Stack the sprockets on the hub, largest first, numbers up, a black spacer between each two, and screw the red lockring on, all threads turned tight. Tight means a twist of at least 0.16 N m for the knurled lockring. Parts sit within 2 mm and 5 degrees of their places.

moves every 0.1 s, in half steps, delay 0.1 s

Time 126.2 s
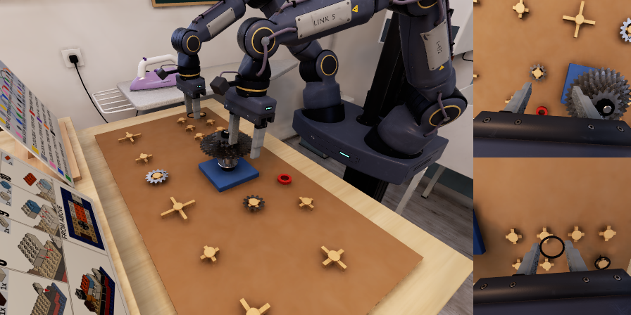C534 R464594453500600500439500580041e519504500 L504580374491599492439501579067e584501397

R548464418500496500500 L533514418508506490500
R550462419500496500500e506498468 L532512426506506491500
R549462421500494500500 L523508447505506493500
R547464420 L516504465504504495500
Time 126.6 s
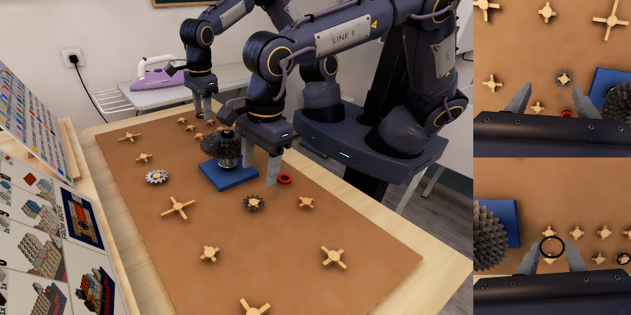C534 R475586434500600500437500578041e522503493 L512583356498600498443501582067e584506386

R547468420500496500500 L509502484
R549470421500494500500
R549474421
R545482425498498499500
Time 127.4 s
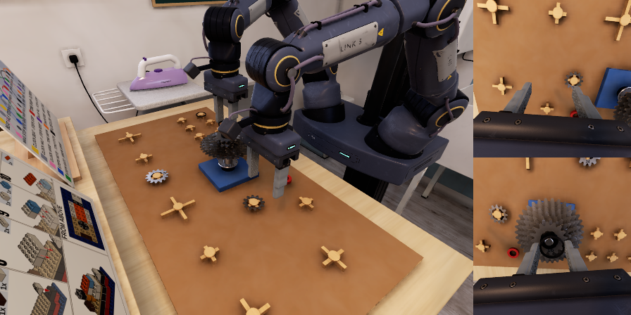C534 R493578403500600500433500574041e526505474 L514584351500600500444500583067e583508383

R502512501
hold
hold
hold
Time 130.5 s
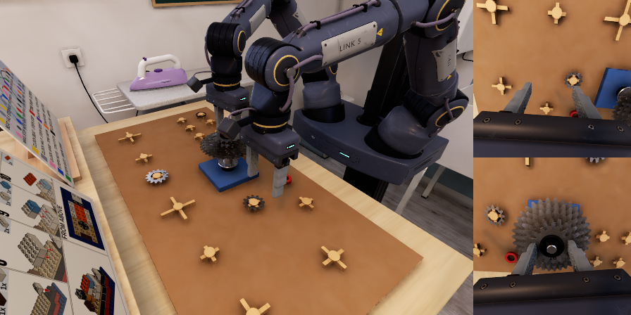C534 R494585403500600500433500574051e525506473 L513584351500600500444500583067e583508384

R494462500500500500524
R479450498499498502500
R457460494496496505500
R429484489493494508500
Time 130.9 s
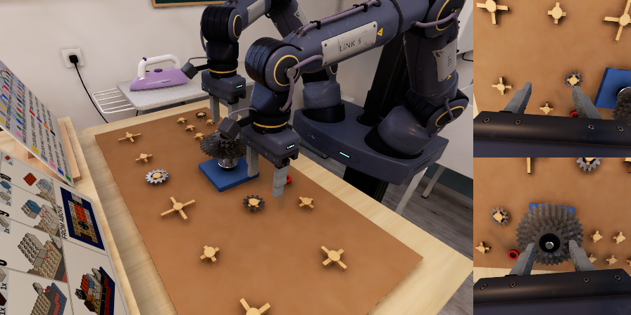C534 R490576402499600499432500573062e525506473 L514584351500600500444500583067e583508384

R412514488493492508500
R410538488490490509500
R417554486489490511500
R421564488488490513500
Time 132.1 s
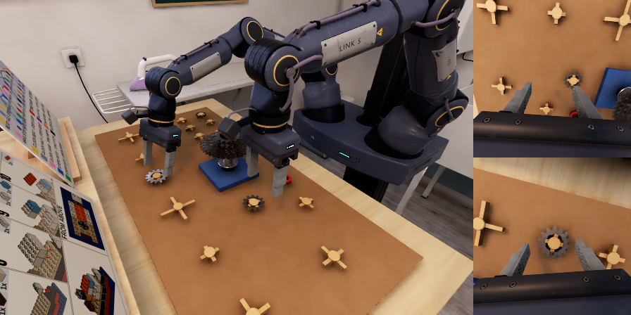C534 R445608394482596478420499560075e507535465 L513584351500600500444500583067e583507384

hold
hold
R502508501498500499500
R502520501497498497500
R503524503
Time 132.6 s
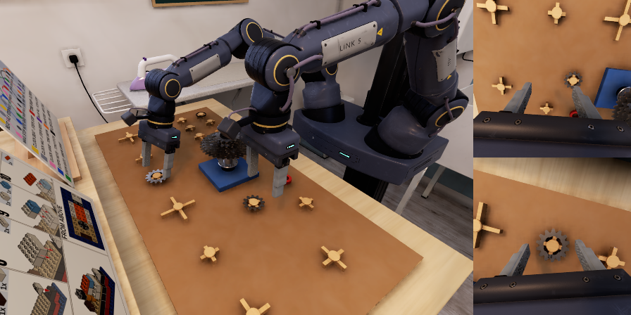C534 R444609394482596477420499559075e507536465 L514584351500600500444500583067e583507384

R503518503
R503510503
hold
R502498501
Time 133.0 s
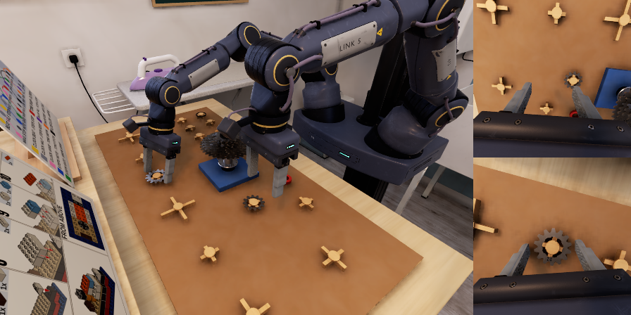C534 R444613394483596477419500559075e506538465 L513584351500600500444500583067e583508384

R502498501500500500460
R502498501500500500460
R502498501499500502460
R502498501499500502460
R504498501500500500460
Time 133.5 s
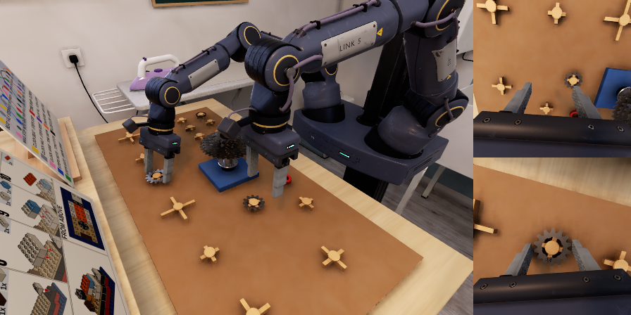C534 R444613394483596476419500559059e506538465 L513584351500600500444500583067e583508384

R504498501500500500490
R502496501500500500490
R501484503500500500490
R506472502e498496506
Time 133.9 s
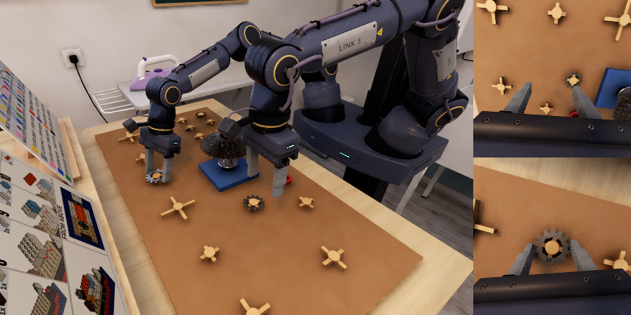C534 R444613394483596477419500559059e506538465 L513584351500600500444500583067e583508384

R518456503497498501500
R534444507
R553436508499496502500
R565432511499494504500
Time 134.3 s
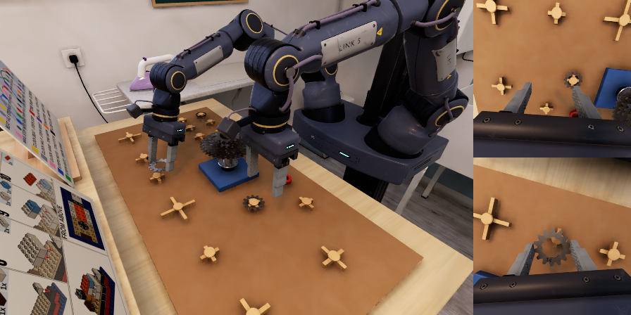C534 R449603395482595475418500558059e507531469 L513584351500600500444500583067e583507384

R570428513497492503500
R570432513497492503500
R573434512497492503500
R577436512499492504500
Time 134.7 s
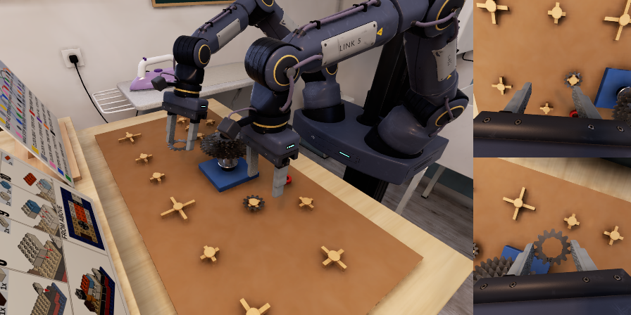C534 R464588398481594472415499553059e514514478 L513584351501600500444500583067e583507384

R581446513499494504500
R585454513497494503500
R587470513497494501500
R583488514499494502500
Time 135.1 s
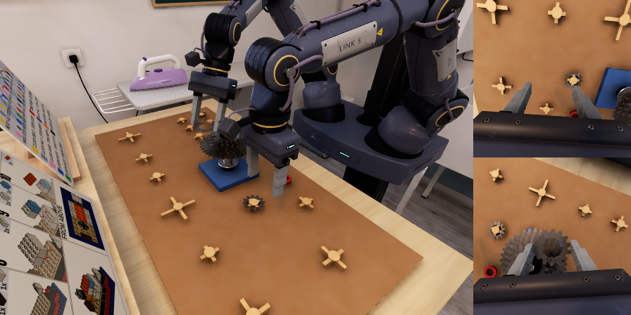C534 R482577401479593469413497549059e524502487 L514584351500600500444500583067e583508384

R562504512499496502500
R538514507
R520520504
R510518502
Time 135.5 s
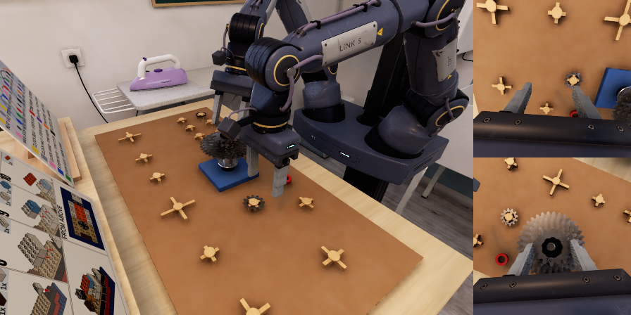C534 R493579403479592468412497547059e530496491 L513584351500600500444500583067e583508383

R504510501
hold
hold
hold
R502502501499498502500
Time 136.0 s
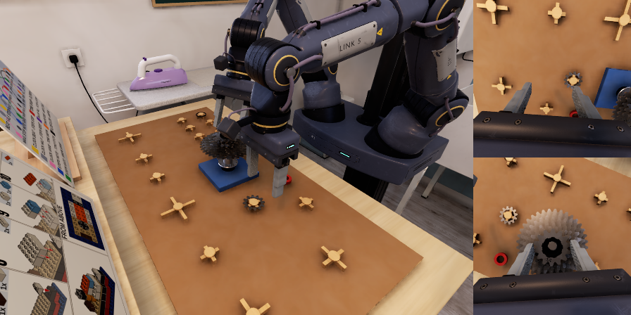C534 R494581403479592468412497547059e530497490 L513584351500600500444500583067e583508384

R502506501
R502508501
R502506501
R502504501
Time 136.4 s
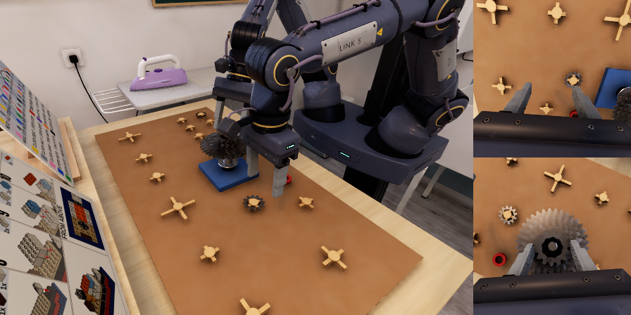C534 R494582403479592467411496546059e530497490 L513584351500600500444500583067e583508384

R500502500
R500502500
hold
R500502500502500501500
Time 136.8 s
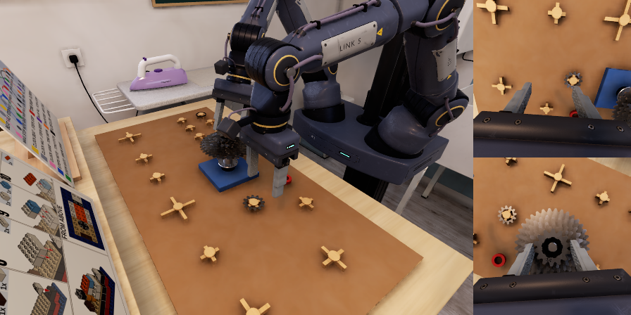C534 R494583403479592467411496546059e530497490 L513584351500600500444500583067e583508384

R500502500503500497500
R502502501507500492500
R503502503511500489500
R504500501508500490500
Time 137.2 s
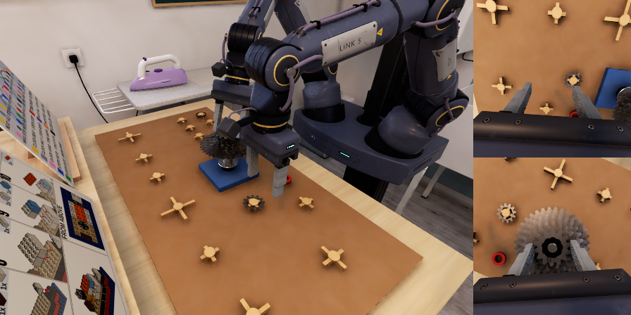C534 R493584403483594471411498546059e529498488 L513584351500600500444500583067e583508384

R502500501
hold
R501500503500500500500
hold
R502500501500500500510
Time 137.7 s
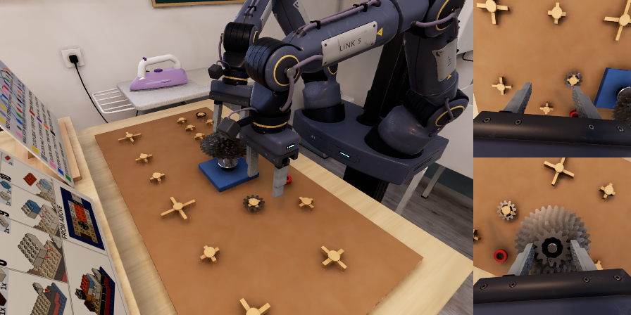C534 R494584403486595474411500546059e527500487 L514584351500600500444500583067e583507384

hold
hold
hold
hold
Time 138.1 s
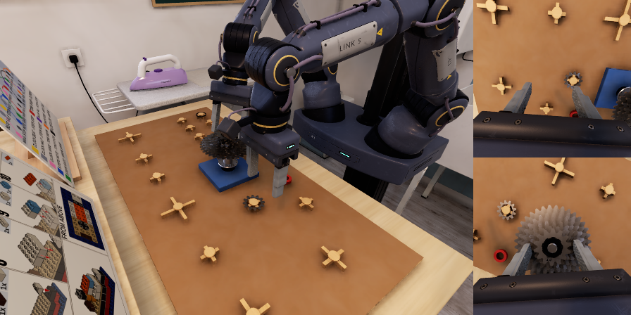C534 R494584403486596474411500546069e527500487 L513584351500600500444500583067e583508384

hold
R502490501
R502474501
R500462511500502500487
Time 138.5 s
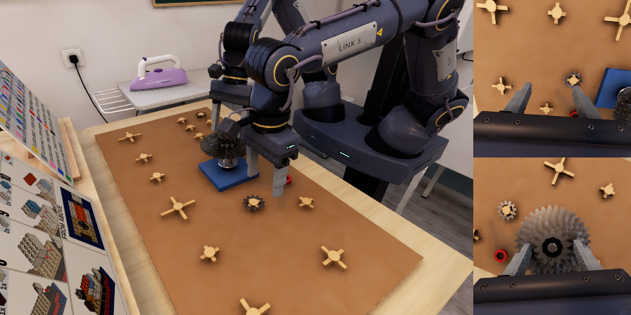C534 R494583403486596474411500546069e527499487 L513584351500600500444500583067e583508384

R495460524503504499500
R488476547503506497500
R478504571506510496500
R473526588507514494500
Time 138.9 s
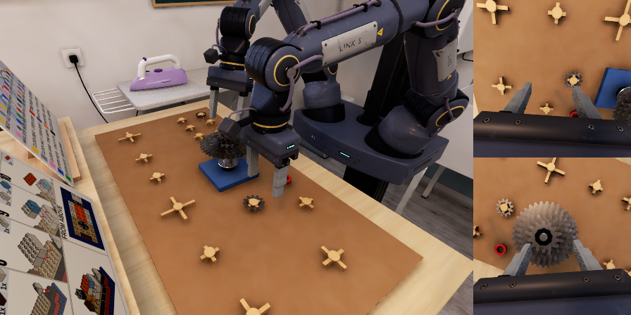C534 R491577410486596476413500549061e529497492 L514584351500600500444500583067e583508384

R471534598507516494500
R472536601507516494500e497502544
R472536603509516495500
R471534598509514495500
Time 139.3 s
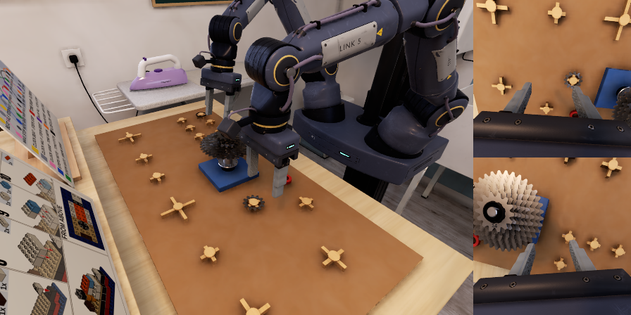C534 R484585431488598483419501559056e530496501 L513584351500600500444500583067e583508383

R471534600507514492500
R471534598507516492500
R471534600509516495500
R472534601509516495500
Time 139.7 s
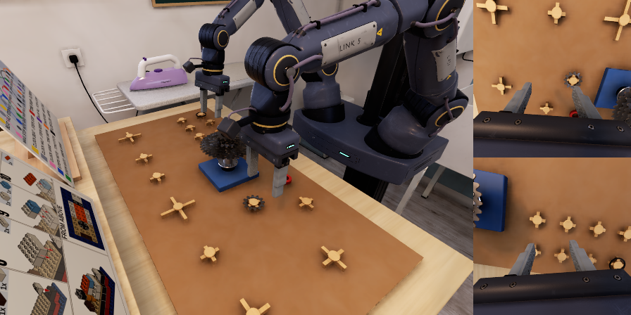C534 R477593453492599490427501568056e530497508 L513584351500600500444500583067e583508384

R472536601507516494500
R471536598507516494500
R471534598509516495500
R473532595509514495500
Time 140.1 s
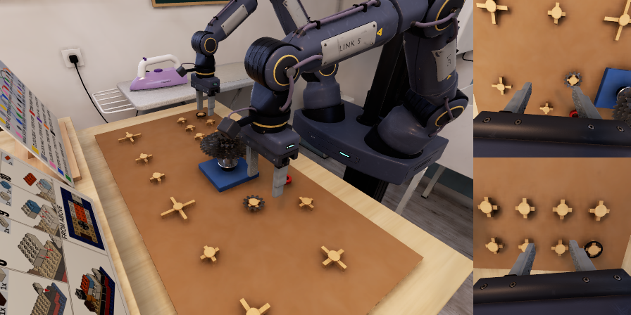C534 R470601475495600496436500577056e528499513 L513584351500600500444500583067e583508383

R474530593507514494500
R481524574506512496500
R488518551505508498500
R493508527
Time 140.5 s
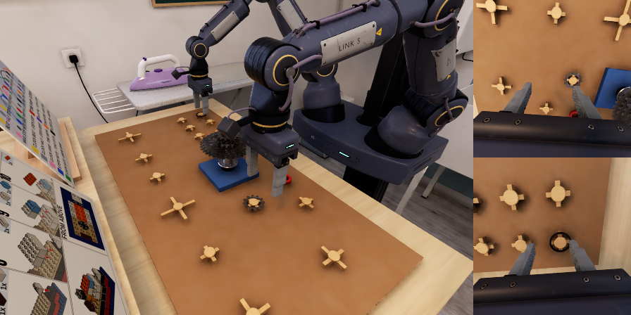C534 R465607493499600501443499582056e524502516 L513584351500600500444500583067e583508383

R498502510
hold
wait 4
R503496497
hold
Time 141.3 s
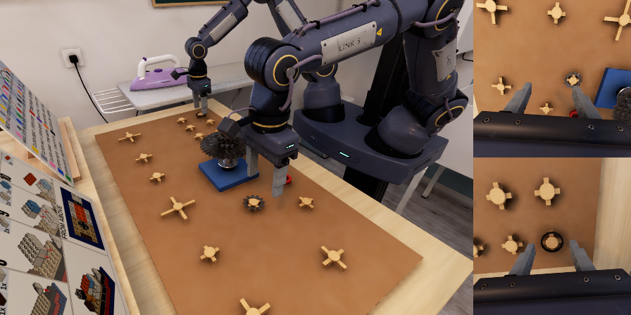C534 R464608495499600502444498583056e523503517 L513584351500600500444500583067e583508384

hold
hold
R504510501498502499500
R503522503496502499500
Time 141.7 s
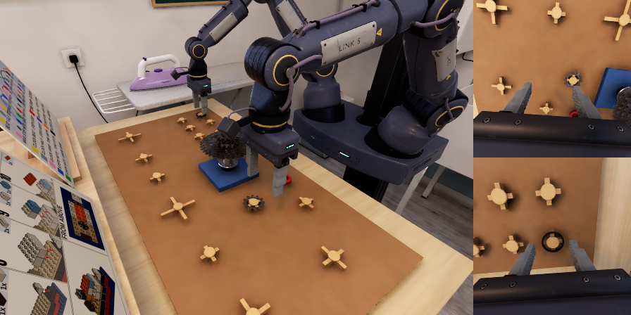C534 R464608495499600502444498583056e524503517 L513584351500600500444500583067e583508384

R503524503
R502518501
R502510501
R502502501
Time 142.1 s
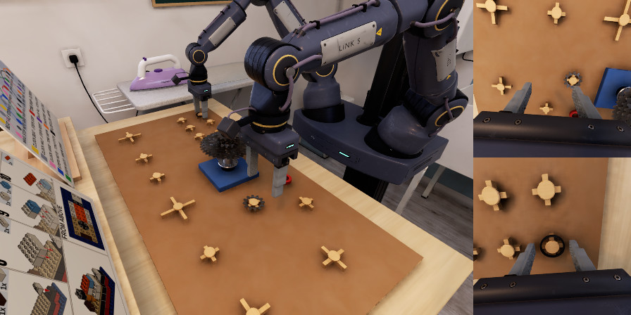C534 R464613495500600500445500583056e521505517 L513584351500600500444500583067e583508384

hold
R503498499500500500460
R503498499500500500460
R503498499500500500460
hold
R502498501500498500460
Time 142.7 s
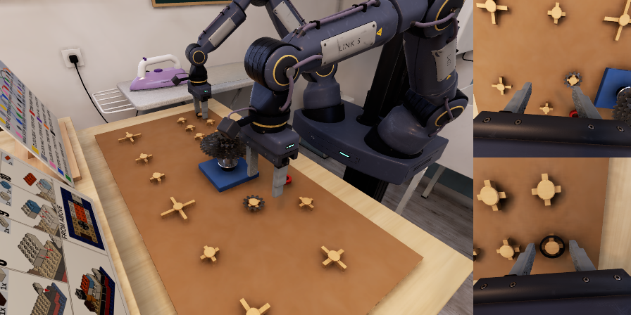C534 R464613495500600500445500583049e521505517 L513584351500600500444500583067e583508384

R502498501500498500490
R503496499500500500490
R503484499500502500490
R502470494
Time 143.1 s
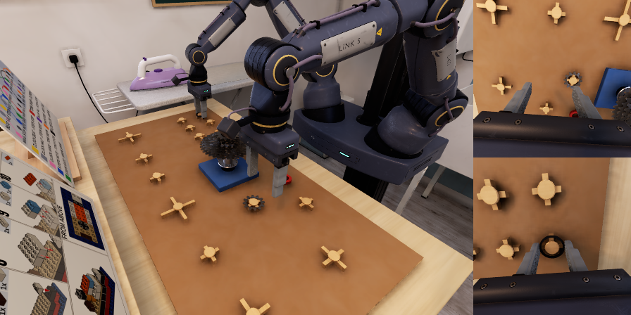C534 R464613495501600500444500583041e521505517 L513584351500600500444500583067e583508384

R510462474500498500500
R517460451
R525460428500496500500
R530462415500496500500
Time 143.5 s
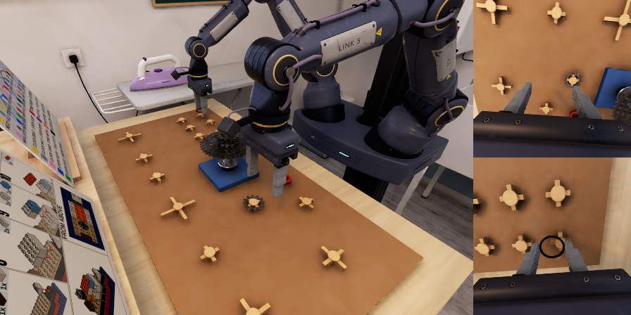C534 R466606490500600500444500583041e524502516 L513584351500600500444501583067e583508384

R530462409500496500500
R532462405500496500500
R532464405500496500500e500498474
R530464409500496500500
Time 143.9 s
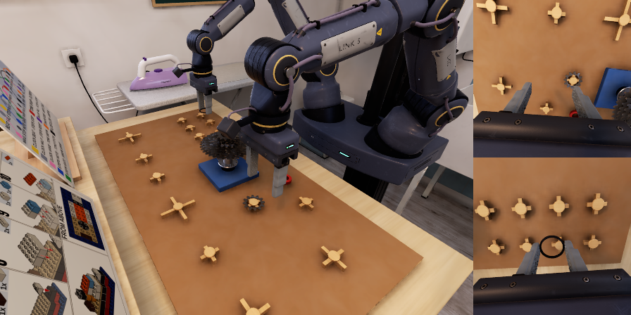C534 R472598470500600500441500581041e527499509 L513584351500600500444501583067e583508384

R530462409498496499500
R531464407498496499500
R530466409500496500500
R530464409500496500500
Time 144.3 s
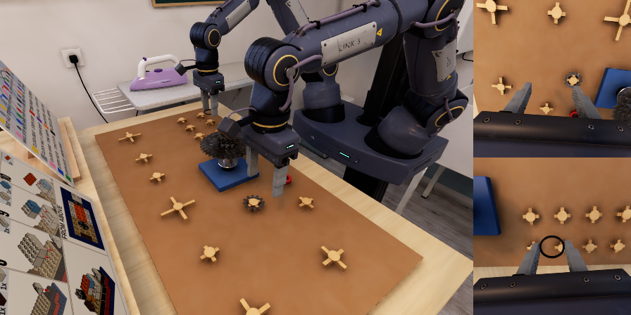C534 R479590449501600500439500579041e527499503 L513584351500600500444500583067e583508384

R530464409500496500500
R530464409500494500500
R530466409
R530468409497496501500
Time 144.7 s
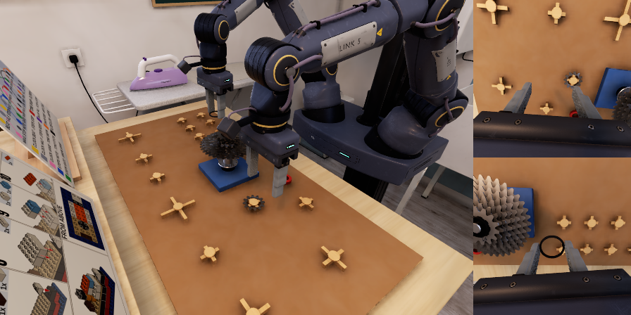C534 R485582429501600501436500577041e526500491 L513584351500600500444500583067e583508384

R531474407497496501500
R530484413500496500500
R522498435
R514510460
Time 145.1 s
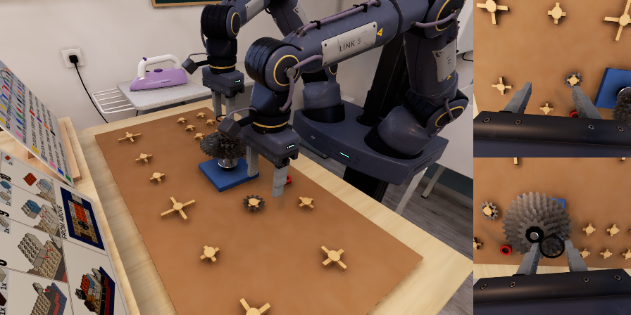C534 R492577409501600500434500575041e526503478 L513584351500600500444500583067e583508384

R508518480497498501500
R503520493
R503512499500500500500
hold
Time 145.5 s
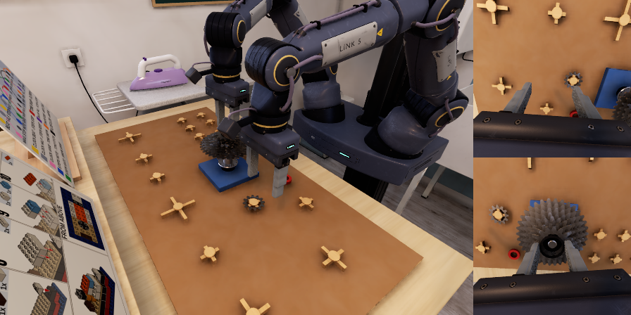C534 R494580403500600500433500574041e525506473 L513584351500600500444500583067e583508384

hold
R501498503
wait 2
R501500503
R500500504
hold
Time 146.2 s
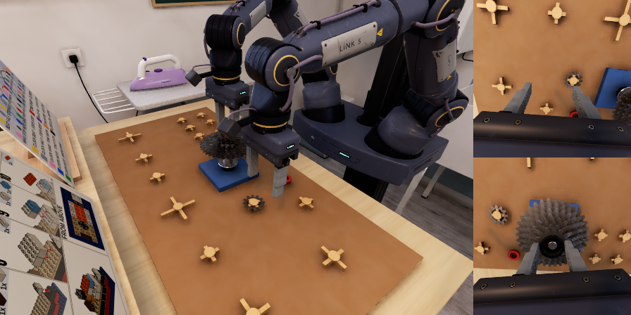C534 R494581403500600500433500574041e525506473 L513584351500600500444500583067e583508384

hold
hold
R502500501
R504504501
R504506501
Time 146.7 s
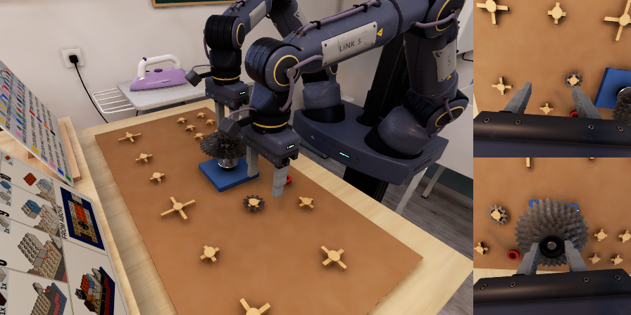C534 R494581403500600500433500574041e525506473 L513584351500600500444500583067e583508384

R502506501
R502506501
R502506501
R502504501
